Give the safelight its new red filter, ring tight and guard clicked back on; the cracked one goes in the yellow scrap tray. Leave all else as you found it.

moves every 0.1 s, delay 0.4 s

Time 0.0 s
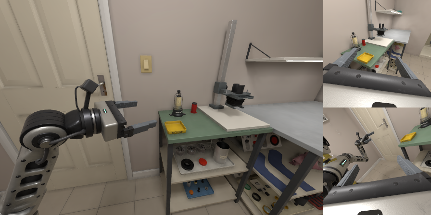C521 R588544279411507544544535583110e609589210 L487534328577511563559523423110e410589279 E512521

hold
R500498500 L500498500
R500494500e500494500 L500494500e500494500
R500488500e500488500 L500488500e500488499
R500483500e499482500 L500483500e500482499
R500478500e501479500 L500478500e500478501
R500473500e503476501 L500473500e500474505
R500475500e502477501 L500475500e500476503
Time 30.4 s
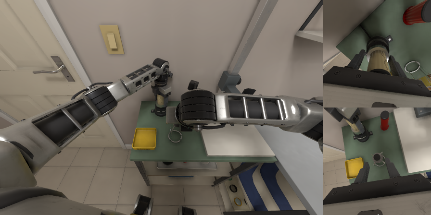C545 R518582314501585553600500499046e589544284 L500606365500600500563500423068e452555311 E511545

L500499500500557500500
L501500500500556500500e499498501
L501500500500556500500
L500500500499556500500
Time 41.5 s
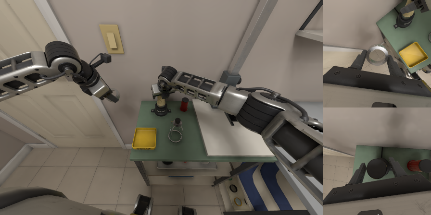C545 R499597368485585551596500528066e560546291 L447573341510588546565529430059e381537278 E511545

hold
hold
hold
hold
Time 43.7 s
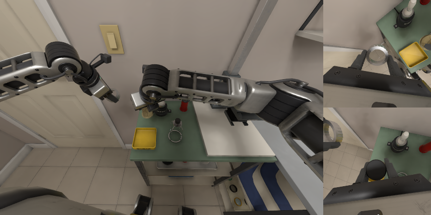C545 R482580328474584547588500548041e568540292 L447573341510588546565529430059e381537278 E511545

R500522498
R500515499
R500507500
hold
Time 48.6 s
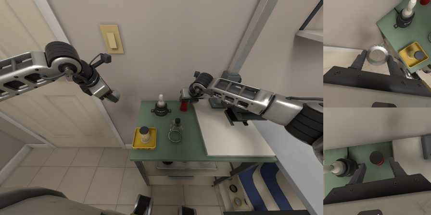C545 R537601365495585552600500509066e588547283 L447573341510588546565529430059e381537278 E511545

R498521513
R499518511
R499513508
R499510506
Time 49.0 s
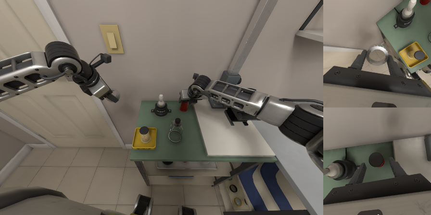C545 R537606368495585552600500509066e585549284 L447573341510588546565529430059e381537278 E511545

hold
hold
hold
R501500500500500500461
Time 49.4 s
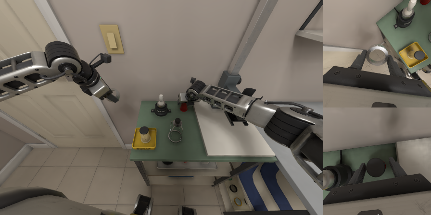C545 R536614373495585553600500509066e579553285 L447573341510588546565529430059e381537278 E511545

hold
R500500500
hold
hold
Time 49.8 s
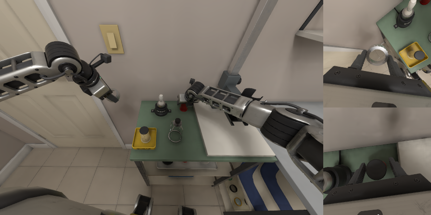C545 R536615373495585553600500509066e578554286 L447573341510588546565529430059e381537278 E511545

hold
R500490500
R500480500
R500469500
R500462500
R497453500
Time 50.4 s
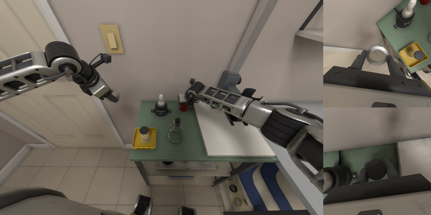C545 R536615373495585553600500509041e579553286 L447573341510588546565529430059e381537278 E511545

R493448499
R484449498
R473454496500498500500
R459465494500494500500
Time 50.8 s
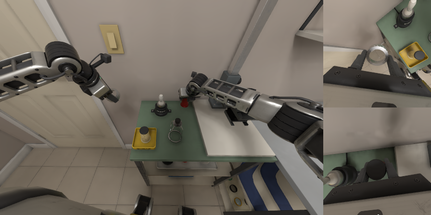C545 R536603373495585553600500509041e581548286 L447573341510588546565529430059e381537278 E511545

R451475493500491500500
R448487493500491500500
R451496493500491500500
R459503494500493500500
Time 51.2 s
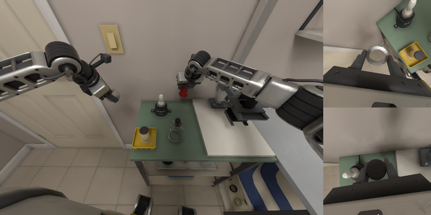C545 R529582372494585553599500511041e580538289 L447573341510588546565529430059e381537278 E511545

R469507496500495500500
R481510497500497500500
R491510499
R497507500
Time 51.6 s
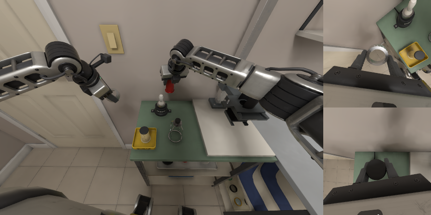C545 R506576369487585551597500525041e566535293 L447573341510588546565529430059e381537278 E511545

R500503500
hold
hold
hold
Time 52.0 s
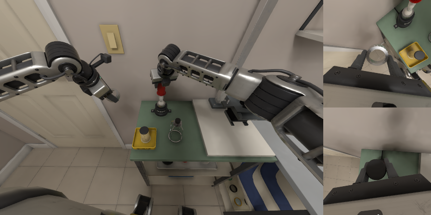C545 R499580368485585551596500528041e562537293 L447573341510588546565529430059e381537278 E511545

R500508500
R500516500
R500522500
R500523500
R500523500
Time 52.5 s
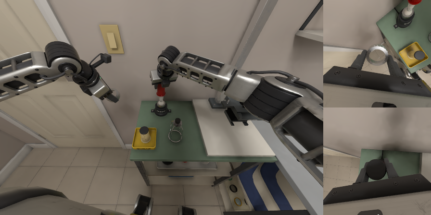C545 R499580368485585551596500528041e562537293 L447573341510588546565529430059e381537278 E511545

R500520500
R500516499
R500511500
R500509500
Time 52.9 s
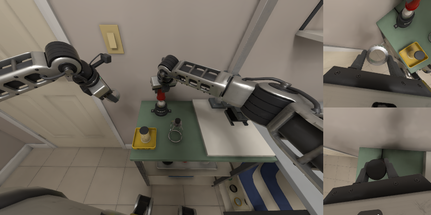C545 R499589368485585551596500528041e561542292 L447573341510588546565529430059e381537278 E511545

R500508500
R500505500
hold
hold
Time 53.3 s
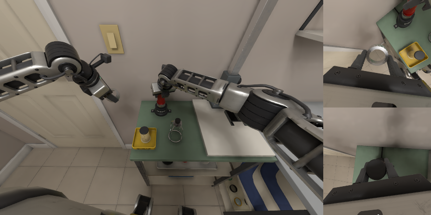C545 R499596368485585551596500528041e561545292 L447573341510588546565529430059e381537278 E511545

R500501500500500500525
hold
R500501500
hold
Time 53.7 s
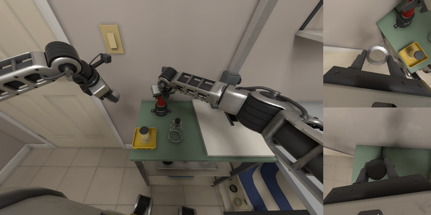C545 R499597368485585551596500528041e560546292 L447573341510588546565529430059e381537278 E511545

R501496497
R502488493
R504479488
R505472484
